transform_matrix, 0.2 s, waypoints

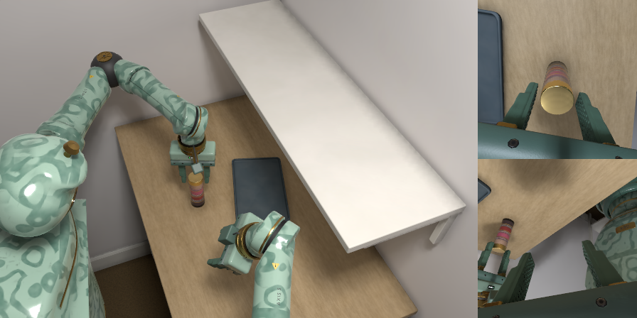R 439 3 198, -38 49 -78, -57 -79 -22, 62. L 431 282 110, 0 1 -100, -96 26 1, 50. Base. Camera 348 -500 1033, 17 65 -74, 97 -24 1
right matrix: 0.729 -0.568 -0.381 0.439 -0.362 -0.793 0.490 0.003 -0.581 -0.219 -0.784 0.198; gripper: 0.062
left matrix: -0.263 -0.965 -0.003 0.431 -0.965 0.263 0.009 0.282 -0.008 0.005 -1.000 0.110; gripper: 0.050
base: 0.000 0.000 0.000

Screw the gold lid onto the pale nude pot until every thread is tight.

right matrix: 0.625 -0.670 -0.402 0.442 -0.376 -0.709 0.597 0.040 -0.684 -0.221 -0.695 0.174
left matrix: 0.229 -0.973 -0.008 0.431 -0.973 -0.229 0.007 0.282 -0.008 0.006 -1.000 0.111
